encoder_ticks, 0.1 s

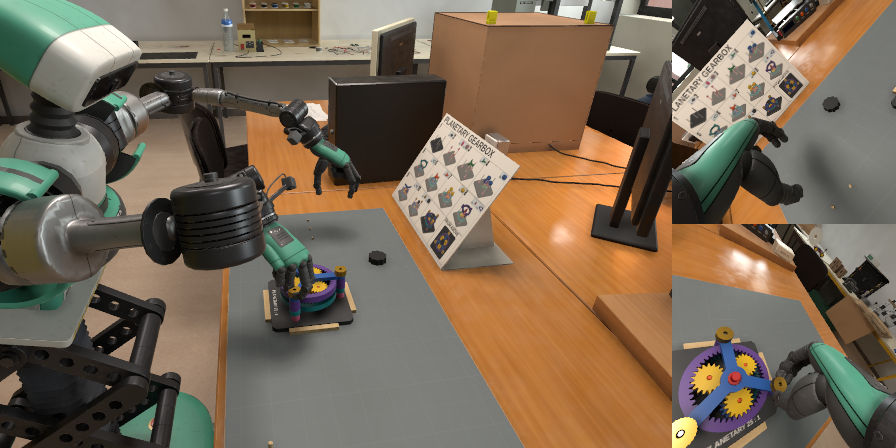R joints 117 22 -109 117 72 -102 142, 454 -59 828, 0 0 -100, 66 -75 0, 16, tips 14 31 124, 23 63 125, 6 61 124, -10 43 56, -22 42 51. L joints 114 70 -104 102 81 -50 20, 596 296 862, 0 0 -100, -96 28 0, 67, tips 15 -6 124, 24 -88 125, 6 -87 125, -10 -40 66, -21 -39 60. Torso joints 157. Base. Camera 401 -784 1377, 16 86 -49, 98 -17 2
3380,2298,812,3375,2869,891,3661,16,14,31,124,23,63,125,6,61,124,-10,43,56,-22,42,51,3350,2844,867,3208,2967,1481,2275,67,15,-6,124,24,-88,125,6,-87,125,-10,-40,66,-21,-39,60,157,0,0,2048

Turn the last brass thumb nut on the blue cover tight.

3383,2301,811,3378,2860,899,3642,1,16,38,122,22,60,124,6,58,123,-11,43,56,-22,42,51,3349,2844,867,3206,2968,1482,2274,66,15,-6,124,24,-87,125,6,-87,125,-10,-40,66,-21,-39,60,157,0,0,2048
